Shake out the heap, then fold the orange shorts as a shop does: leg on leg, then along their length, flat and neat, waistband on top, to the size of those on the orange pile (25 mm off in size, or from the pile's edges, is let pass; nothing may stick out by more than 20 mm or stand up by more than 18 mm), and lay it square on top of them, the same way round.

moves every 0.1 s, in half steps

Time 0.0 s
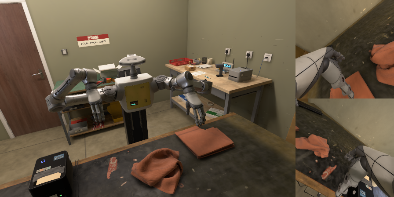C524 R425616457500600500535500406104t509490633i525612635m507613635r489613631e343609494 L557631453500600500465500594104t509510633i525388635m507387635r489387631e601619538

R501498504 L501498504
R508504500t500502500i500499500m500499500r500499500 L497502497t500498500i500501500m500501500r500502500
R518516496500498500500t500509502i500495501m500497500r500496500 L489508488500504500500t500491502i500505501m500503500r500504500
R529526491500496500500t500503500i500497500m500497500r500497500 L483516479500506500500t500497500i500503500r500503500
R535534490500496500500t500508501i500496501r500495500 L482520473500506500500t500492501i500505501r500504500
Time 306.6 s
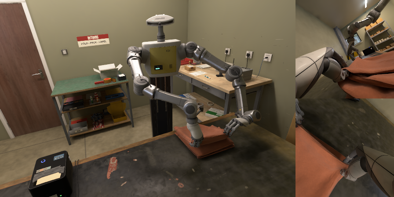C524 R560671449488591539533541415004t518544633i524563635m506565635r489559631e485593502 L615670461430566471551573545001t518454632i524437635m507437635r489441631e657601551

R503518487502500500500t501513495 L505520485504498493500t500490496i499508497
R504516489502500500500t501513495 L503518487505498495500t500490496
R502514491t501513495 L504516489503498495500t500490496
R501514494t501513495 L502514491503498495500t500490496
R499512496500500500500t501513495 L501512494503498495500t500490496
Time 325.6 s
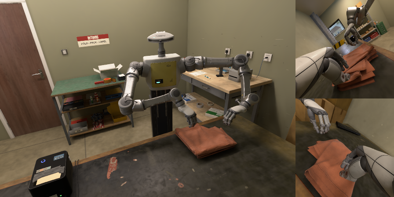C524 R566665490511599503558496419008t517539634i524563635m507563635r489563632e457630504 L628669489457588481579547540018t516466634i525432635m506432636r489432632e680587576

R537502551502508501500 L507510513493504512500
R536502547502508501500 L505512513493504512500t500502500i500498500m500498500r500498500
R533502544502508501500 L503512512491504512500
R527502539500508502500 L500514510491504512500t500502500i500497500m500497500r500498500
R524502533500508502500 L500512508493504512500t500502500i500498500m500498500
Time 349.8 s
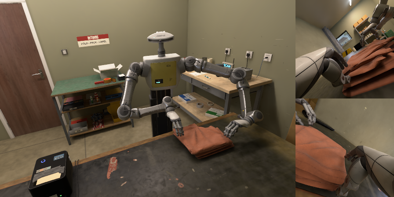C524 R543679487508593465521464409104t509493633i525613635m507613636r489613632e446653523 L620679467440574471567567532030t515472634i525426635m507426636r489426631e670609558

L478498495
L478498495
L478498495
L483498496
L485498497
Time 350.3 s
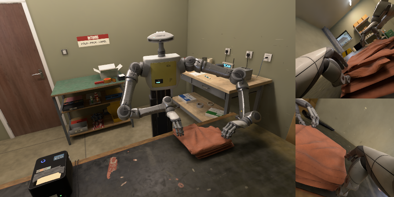C524 R543679487508593465521464409104t509493633i525613635m507613636r489613632e446654523 L616679465440574471567567532030t515472634i525426635m507426636r489426631e669610556

L487498499
L492498500
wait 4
Lm500502499r500501500
Lt500499500m500501500r500503500
Lt500494499i500503500m500502500r500505500
Lt501489498i499506499m500503499
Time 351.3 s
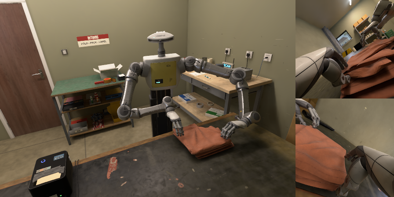C524 R543679487508593465521464409104t509493633i525613635m507613636r489613632e446654523 L615679465440574471567567532027t515471634i525427635m507427635r489429631e669610556

Lt501487497i499507499m500504499r500503500
Lt500490498m500504499r500503500
Lt500494498i500504499r500503500
Lt499496499i500503499m500503500r500503500
Lt499497499i500503499r500503500
Lt499498500m500502500
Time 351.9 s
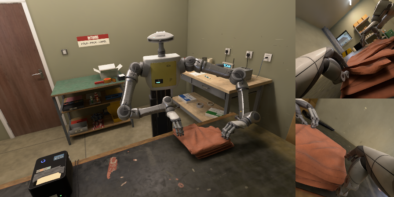C524 R543679487508593465521464409104t509493633i525613635m507613636r489613632e446654523 L615679465440574471567567532006t518457631i524436633m507434634r489435631e669610556

Lt499498500i500502500m500502500
Lt499497500r500501500
Lt499497500i500503500m500502500r500502500
L498496500t499496499m500502500
Lt500496498i500504499m500503499r500503500
Lt500495498
Lt500495499
Lt500495499
Lt500495499i499504499
Lt500495498m500502500r500501500
Lt500495498
Lt500495499i500505499m500503500
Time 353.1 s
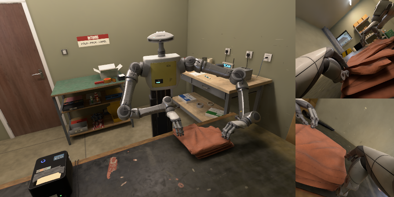C524 R543679487508593465521464409104t509493633i525613635m507613636r489613632e446654523 L615678465440574471567567532002t518456632i525438635m507438635r489440631e669610556

Lt500495498r500501500
Lt500494498
Lt500493498i499506499m499503499r500502500
Lt500493498
Lt500493498
L500496502t500492497i499506498m500503499r500502500
L502498501t500491497
L504498499t500491497m500503499
L504498499t500492498
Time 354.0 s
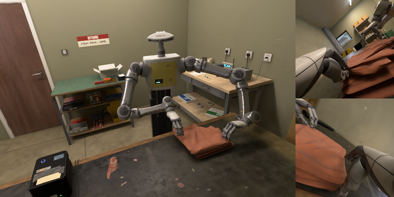C524 R543679487508593465521464409104t509493633i525613635m507613636r489613632e446654523 L615678465440574471567567532001t518456633i524439635m506439635r489443632e669610556

L506498499t500492498m500503499
L508498500t500491497
L508498498t500491497i499507498m500504499r500501500
L508498498t500491497
L508500498t500491497
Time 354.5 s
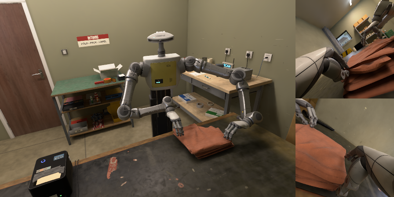C524 R543679487508593465521464409104t509493633i525613635m507613636r489613632e446654523 L618679464440574471567567532001t518456633i524439636m506440635r489444632e668610555

L508500498t501490497m500504498r500501500
Rt500498501 L506498499t501490497
Rt499497500 L506498501t501490496i499508497
L504498501t501490496m500505498
L504498501t501490496
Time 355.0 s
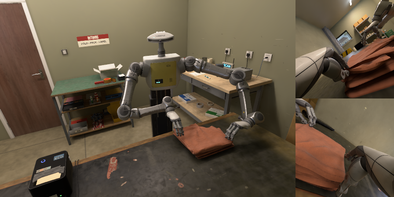C524 R543679487508593465521464409104t509490633i525613635m507613636r489613632e446654523 L620679463440574471567567532000t518456633i525439636m507440635r489445632e668611555

Lt501490496
Lt501490496
Lt501490496
Lt501490497
Lt501490497
L500498502t501490496
L502498501t501490496
L505500503t501490496
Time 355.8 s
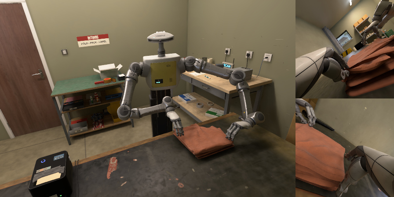C524 R543679487508593465521464409104t509490633i525613635m507613636r489613632e446654523 L621679463440574471567567532000t518456633i525439635m507440635r489445632e668611555

L505500503t501490497
L505500503t501490497
L505498503t501490496
L505498505t501490496
L505500503t501490496
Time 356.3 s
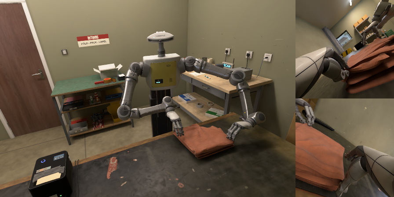C524 R543679487508593465521464409104t509490633i525613635m507613636r489613632e446654523 L622679463440574471567567532000t518456633i525439636m507440636r489445632e668611555

Lt501490497
L500498502t501490497r500501500
Lt501490496
Lt501490496
Lt501490496
Lt501490497
Lt501490497
Lt501491497m499504498r500499500
R497496505 Lt500496499i499505499m500502499r500497500
R496496507 Lt499504500i500500499m500498499r500492500
R494496510 Lt499506501i500499500m500498500r500492500
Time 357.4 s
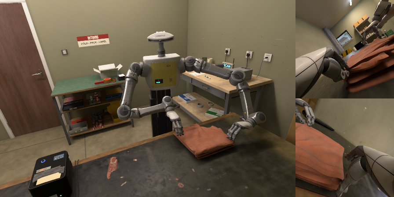C524 R543679488508593465521464409104t509490633i525613635m507613636r489613632e446654523 L623680463440574471567567532003t517458634i525438635m507439635r489440632e668612555

R494496510 Lt499506501i500498500m500497500r500494500
R494494508 Lt499505500i500497500m500497500r500496500
R492494508 Li500497500m500497500r500497500
R492492508 Lt500503500i500497500m500497500r500496500
R492492508502500500500 Lr500498500
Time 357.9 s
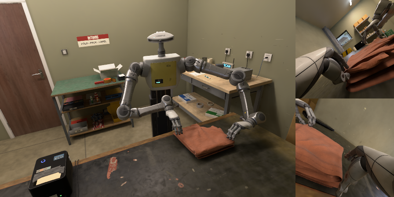C524 R541677490508593465521464409104t509490633i525613635m507613636r489613632e445654524 L623680463440574471567567532014t516465634i525434636m507434635r489433632e668611555

R491492506502498500500 L499496502t499503500i500497500m500497500r500497500
R489492507502496501500 Lm500497500r500497500
R489490505502494501500 Lt499504500i500496500m500496500r500496500
R486488503502494501500 L501498504
R484488502502494501500 L506498507
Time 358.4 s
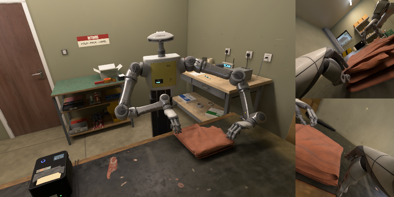C524 R539675491509594467525466409104t509490633i525613635m507613636r489613632e441652524 L623680464440574471567567532023t515469634i525430636m507430635r489429632e668611555

R484486502504494501500 L512498507
R482486500504494499500 L514496509
R479486499504494499500e472476492 L516496509
R479486497502494501500 L519496510
R479486497502494501500 L519496510
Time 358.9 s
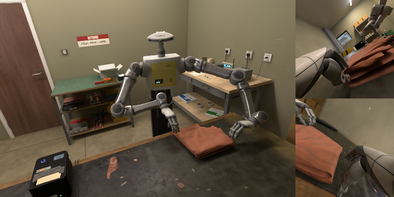C524 R534672490509595471530469410104t509490633i525613635m507613636r489613632e435647522 L628679465440574471567567532024t515469634i525429636m507429635r489429632e668611556

R477486497502494501500 L519496510
R477486497504494501500 L517496510t500501500i500499500m500498500r500499500
R478486495502494501500 L515492511
R480488494502494500500 L513490511t500502500i500498500m500498500r500498500
R481488496502496500500 L511488510
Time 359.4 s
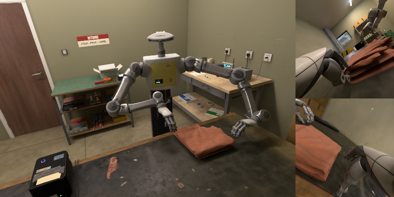C524 R530670489510596473535471411104t509490633i525613635m507613636r489613632e428643522 L632678467440574471567567532026t515470634i525428636m507427635r489428632e670610558

R481488498502496500500 L507488511t500502500i500498500m500499500r500498500
R483490496 L504488509
R487492497502498500500 L504490507
hold
hold
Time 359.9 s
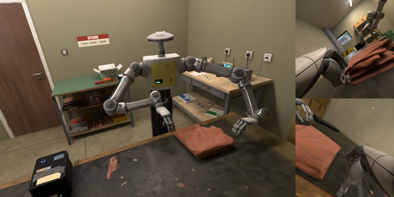C524 R527668488511596475537473411104t509490633i525613635m507613636r489613632e424640523 L634677469440574471567567532030t515472634i525426636m507427635r489426632e671609559

hold
R500498502500500502500t500501501i500497501r500498499 L497496503501500498500m500499500
R505500503502498501500t500505502i500494502m500498500r500495499 L495494505503500493500t500501500i500499500r500499500
R507500504504498501500t500501501i500497501r500500499 L495490505504502491500
R507498504504498499500t500502500i500496500m500495500r500498500 L495490505506502492500t500502500m500499500
R507498504504498501500t500501500r500496500 L495490505506500492500i500499500e501476494
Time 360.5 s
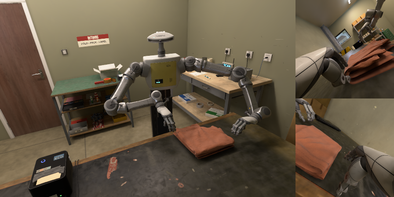C524 R528668488510597477538475411101t509493634i525608636m507611636r489610631e425639522 L634676469443577473570563533031t515473634i525425636m507426635r489425632e672606560

R509500504506498501500t501504500i500497499m500495500r500494500 L495492505508500490500m500499500r500499500
R511500504506496501500t501507500i500497500m500496500r500494500 L493490506507502488500t500501500i500499500m500499500
R511500504506496501500t501507500i500495500m500494500r500494500e509490488 L493490506507502488500t500501500i500499500m500499500r500498500
R511500504506496501500i500495500m500493500r500494500e511488485 L493490506509502488500t500501500i500499500m500499500
R512500506506498501500t501504499i500495500m500491500r500493500 L493490504509502488500t500501500i500499500m500499500
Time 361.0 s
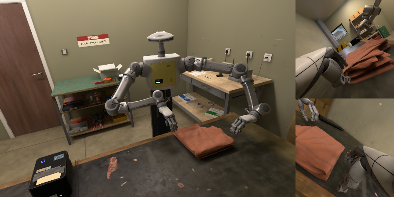C524 R531668489510598483541481411083t510501634i525600636m507601636r489600631e428638519 L633674471451585480576553537034t514475634i525424636m507424635r489423632e673599559

R510502506508498500500t501506500i500494500m500490500r500494500 L491492504509502488500t500502500i500499500m500498500r500499500
R511500504508496500500t501509500i500492500m500489500r500493500 L493492504509502486500i500499500m500499500
R511500504509496502500t502510500i500490500m500489500r500492500 L493492504511502485500t500502500i500498500m500498500r500498500
R511500504509496502500t502510500i500489500m500495500 L491494504511500485500
R511502504509496502500t502510500i500489500m500495500r500493500 L490492502511500485500t500502500i500498500m500498500
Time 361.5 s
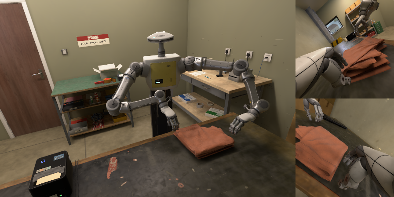C524 R535669490509599491543488411057t512514634i525587636m507586636r489589631e431636516 L632674471462592488582540540039t514477634i525422636m507422635r489421632e672592558

R512504506508496500500t502510500i500490500m500494500r500492500 L492494502511502485500
R512502506508496500500t502509500m500491500r500490500 L490494502511502485500t500502500i500498500m500499500r500498500
R511502504508496500500t502509500i500494500m500489500r500489500 L490496502511502485500i500499500
R511502504506496501500t502509500i500494500m500489500r500489500 L492494500509502486500t500502500i500499500m500498500
R509504504506496501500t500503500i500494500m500494500r500496500 L493496497507502488500t500501500i500499500
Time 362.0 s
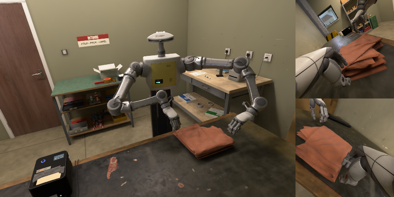C524 R538670491508600499547495412029t515528634i525575636m507573636r489574631e434636514 L631673472474596498587525542043t514479634i525420636m507420635r489419632e670586554

R509504504504498501500t500503500i500494500m500496500r500496500 L494496499506502492500
R509504504t500500499i500498500 L492498502
R509504504t500507499i500496499m500497499 L492498500
R507504504t500502500i500499499m500499499 L492502500
R505504505t500502500i500497499m500499499 L492502500
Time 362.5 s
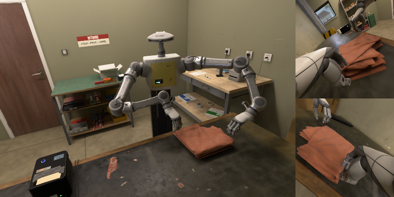C524 R541672492508600501547497412018t516534634i525568635m507568635r489570631e436636514 L630674471477597501588521542045t514479634i525419636m507418636r489419632e669585552

R505504505t500507498i500495499m500498499 L490502500
R505504505t499500500i500501500m500501500 L490502500
R505506505t500505499i500499500m500499500 L492502500
R505506503t499496501i500503501m500502501 L492502500
R503504503 L492502500
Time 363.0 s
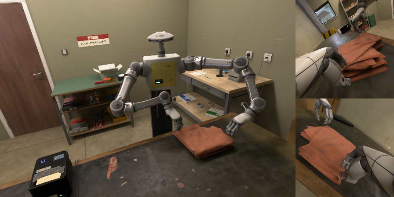C524 R543674492508600501547497412014t516537633i525567635m507567635r489570631e438638514 L628675471477597501588521542045t514479634i525419636m507418636r489419632e669586551

R503502503t499496501 L492502500
R500502502 L494500499
R500502502 L496500501
R499500502
R499498502
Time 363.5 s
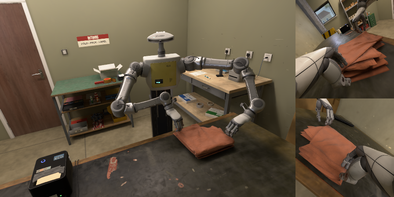C524 R543674492508600501547497412020t516533634i525568635m507569635r489570631e439639514 L627676470477597501588521542045t514479634i525419636m507418636r489419632e668586550

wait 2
R499502502 L499500502
R499508502 L496504501
R499512502 L496508501
R498514500e499500502 L496512501
R498514500 L497514503
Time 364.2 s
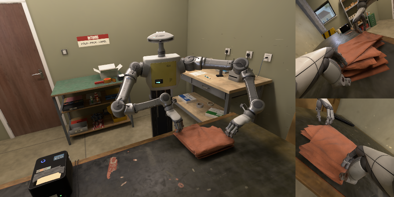C524 R544677492508600501547497412020t516533634i525568635m507569635r489570631e439639515 L627678470477597501588521542045t514479634i525419636m507418636r489419632e668588550

R499516502 L497514503
R499516504 L496512501
R499516502 L496512501
R499514502 L497510503
R499510502 L497508503
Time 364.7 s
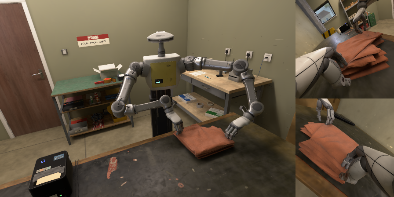C524 R544681492508600501547497412019t516533634i525568635m507569635r489570631e439641516 L626681470477597501588521542045t514479634i525419636m507419635r489419632e667590549

R499506502 Lm499500500
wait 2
Lr500499499
L498500500
Ri500501500 Li500500499
Rm500501501
Rt500499501i501501501
hold
R496500501i501501501 L499494502
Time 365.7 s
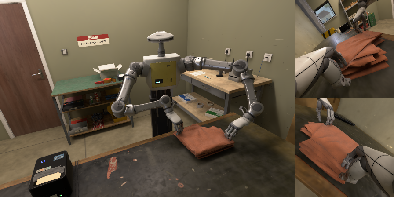C524 R544681492508600500547496412019t516533634i525568636m507568635r489570631e439641516 L626682470477597501588521542044t514479634i525419635m506419635r489418631e667591549

R496494501 L499490502i500500501m501500500
R499490502m500501501 L499488502
R499486502i500501500 L499486502
R499482502 L499484504
R498480500 L499482504
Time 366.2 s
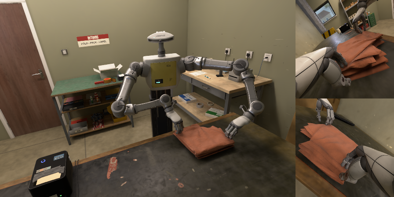C524 R544679492508600501547497412021t515532635i526569636m507569636r489570631e439640515 L626680470477597501588521542045t514479634i525419636m507419635r489418631e668589550

R498482500t500501499i499499499m500499499 L499484504m499500500
R500482498 L497484505
R501482494 L497486505
R503484487 L496486509
R508486472e510480483 L495488515
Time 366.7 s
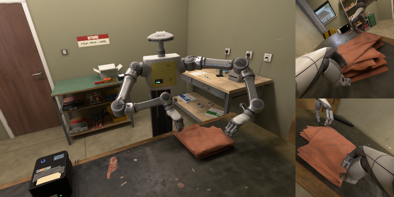C524 R544674491508600501547497412019t516533634i525568635m507568635r489570631e440638513 L626676471477597501588521542045t514479634i525419636m506419635r489418631e669586551

R514486456e515476478 L493488522
R520486438e523474476 L490490527
R524488425e528474477 L489490531
R526488418e531474476 L489492533
R525492420e534478480 L488494536
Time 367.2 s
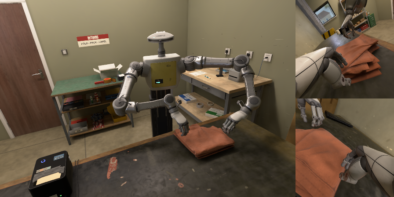C524 R550672474507600501548498412019t516533634i525568635m507568635r489570631e445631508 L625674478477597501588521542045t514479634i525419636m506419635r489418631e672583556

R525496420e537482481 L488498536
R526500418e541482482 L488498536
R528506416 L488504538
R528508416 L486504536
R522510427 L487506532
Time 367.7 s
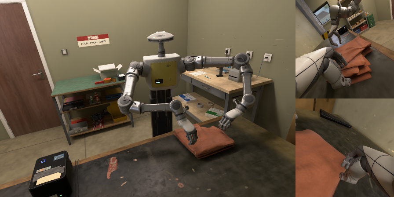C524 R557673453507600502548498412019t516533634i525568635m507568635r489570631e456627503 L622675487477597500588520542045t514479634i525419636m506419635r489418631e674582562

R515510443 L489506525
R509510467 L493508516
R503510485 L496508509
R501512496 L495510505
R498512499 L497510503
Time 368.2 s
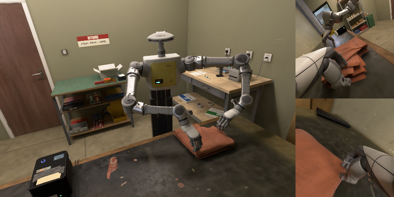C524 R560676444507600501547497412019t516533634i525568635m507568635r489570631e462627502 L621677490477597501588521542045t514479634i525419636m506419635r489418631e675583564

R498514500 L497512503
R499514502 L496512501
R499512502 L494512501
R499512502 L496512501
R499510502 L497512503
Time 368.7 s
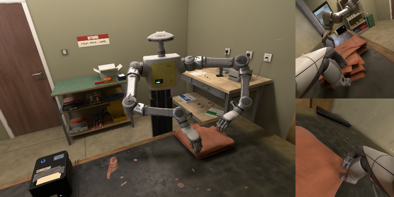C524 R560679444508600501547497412019t516533634i525568635m507568635r489570631e462629503 L620681490477597501588521542045t514479634i525419636m506419635r489418631e675585563

R499510502 L497510503
R497506503
R497504503i500501501m500501501
hold
Rt500503500i500499500m500499500r500498500 Lm501500500
Rt501508498i500496498m500498499r500494500
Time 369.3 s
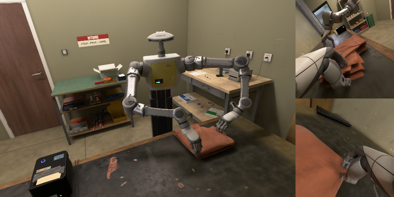C524 R560680444508600500547497412019t516533634i525568636m507569635r489569631e463629503 L620682490477597501588521542044t514479634i525419636m506419635r489418631e675586563

Rt501509498i500495498m500497499
Rt500505499i500497500m500498500r500496500 Lm500499501
Rt499500500i500500501
Rt499498501m500501501r500499500
R497498503m500500501r500498500 L496494501
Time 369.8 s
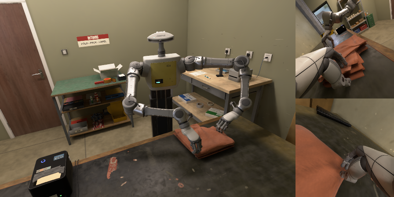C524 R560680444508600500547497412011t517538633i525566635m507566635r489563631e463629503 L620682490477597501588521542044t514479634i525419636m507419636r489418631e675586563

R497494503t499498501 L498490500m500499500
R497488503e503488493 L499486502
R499484502m500499500r500499500 L499484502
R497480503 L499482502e497488495
R496478501r500499500 L499482502m500501500
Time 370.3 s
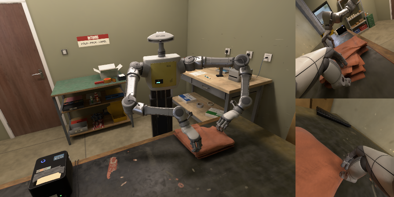C524 R560677444508600501547497412013t516537634i525566635m507565635r489561631e462627502 L620679490477597501588521542045t514479634i525419636m507418636r489418631e675584563

R496478501 L500482502
R496478501t500497500i500501500m500502500r500507500 L501482504t500501500i500499500m500500499
R496480501t499495500i500504500m500505500r500510500 L503482503498500500500m500499500
R494480501500498500500t500498500i500501500m500502500r500506500 L503484503497498503500
R484480504498494499500t499496500i500504500m500503500r500505500 L507486503494498508500t499504500i500496500m500496500r500496500
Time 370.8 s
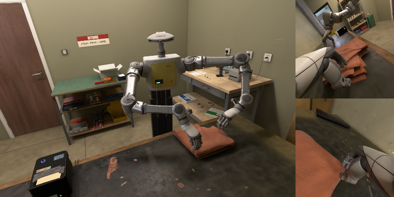C524 R559672444508600501548497412019t516533634i525568635m507569635r489569631e461625501 L621675490476597499588523543046t514480634i525418636m507418635r489418631e676581565

R474478504495492497500t500498500i500502500m500501500r500502500 L513486501492498510500t500501500i500499500m500499500r500499500
R458480506493490497500t499495500i500505500m500505500r500505500 L522486497491498512500t499504500i500496500m500496500r500496500
R448480508493490497500t500499500i500501500m500502500r500501500e444488507 L530486495489498513500t500501500i500499500m500499500r500499500
R439482510495490497500t499496500i500504500m500504500r500504500e435486511 L533490492487498513500t499504500i500496500m500496500r500496500
R432482510495490497500t500498500i500501500m500501500r500501500e431486514 L535490492487496513500t500501500i500499500m500499500r500499500
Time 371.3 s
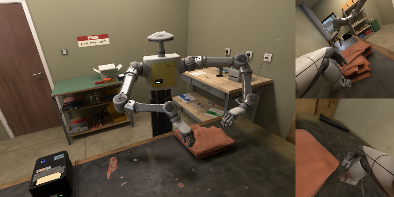C524 R548667445510599496556491417029t515529634i525573635m507573635r489574631e448623503 L628672488465593489584536541055t513485634i525413636m507413635r488413631e678584571

R429484510495488497500t499495500i500505500m500504500r500504500 L533492490489496515500t499504500i500496500m500496500r500496500
R429488512495488497500t500498500i500501500m500501500r500501500 L531494491489498515500t500501500i500499500m500499500r500499500
R433490512493490497500t499496500i500504500m500504500r500504500 L528498489489500513500t499504500i500496500m500496500r500496500
R439492512493490497500t500499500i500501500m500502500r500501500 L524500490491498512500t500501500i500499500m500499500r500499500
R441492512495488497500t499496500i500505500m500505500r500505500 L521500491492498510500t499504500i500496500m500496500r500496500
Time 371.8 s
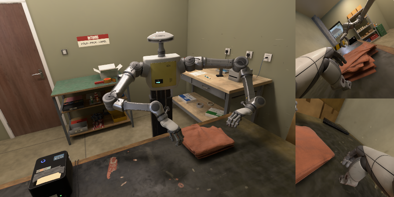C524 R531665447513599491563484424037t514524634i525577635m507577635r489578631e430621509 L635672485454586481577550539062t512488634i525410636m507410635r488409631e678590572

R442492514495488497500t500499500i500501500m500501500r500501500 L521500491492498510500t500501500i500499500m500499500r500499500
R444494513495490497500t499496500i500504500m500504500r500504500 L518498490492500510500t499504500i500496500m500496500r500496500
R444494513496490499500t500498500i500501500m500501500r500501500 L517500492494500510500t500502500i500499500m500499500r500499500
R445496513496490499500t499495500i500504500m500504500r500504500 L514500491494500508500t499505500i500496500m500496500r500495500
R447496512496490499500t500499500i500501500m500501500r500501500e456474523 L514500491494500508500t500502500i500498500m500498500r500498500
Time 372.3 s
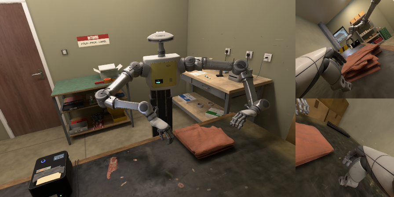C524 R518664450516598488570480431046t513520634i525582635m507582635r489582631e415617516 L640672482447581475573559535071t511493634i525405636m507405635r488405631e678595570

R452496513496492499500t499496500i500504500m500504500r500504500 L512500491494500508500t499505500i500495500m500495500r500495500
R454496513498492499500t500499500i500501500m500501500r500501500 L513500493494500508500t500502500i500498500m500498500r500498500
R458498512498492499500t499496500i500504500m500504500r500504500 L509500494496500507500t499505500i500495500m500495500r500495500
R459498510498494499500t500499500i500501500m500501500r500501500 L507500494496500507500t500503500i500498500m500497500r500498500
R463498511498494499500t499496500i500504500m500504500r500504500 L507500494497498507500t499505500i500495500m500495500r500495500
